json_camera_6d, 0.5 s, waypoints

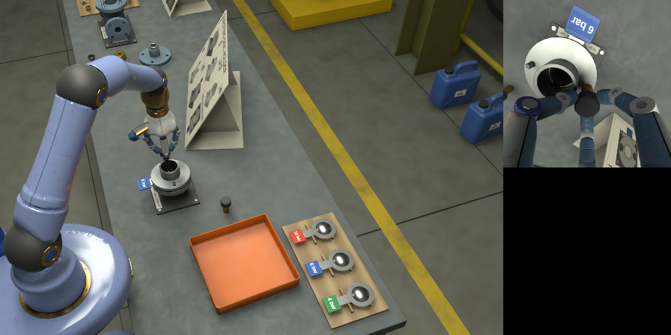R -251 -49 1527, 0 69 73, -26 -70 66, 26, tips 0 -21 146, 19 10 146, -17 10 146. Base. Camera 1222, 0 -68 -73
{"arm": {"position": [-0.251, -0.049, 1.527], "rotation": [-0.965, 0.193, -0.176, -0.261, -0.701, 0.664], "gripper": 0.026, "thumb": [0.000, -0.021, 0.146], "index": [0.019, 0.010, 0.146], "middle": [-0.017, 0.010, 0.146]}, "base": [0.000, 0.000, 0.000]}

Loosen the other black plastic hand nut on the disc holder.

{"arm": {"position": [-0.251, -0.050, 1.527], "rotation": [-0.160, 0.714, -0.682, -0.987, -0.111, 0.116], "gripper": 0.011, "thumb": [0.000, -0.005, 0.139], "index": [-0.001, -0.002, 0.135], "middle": [0.005, -0.001, 0.134]}, "base": [0.000, 0.000, 0.000]}
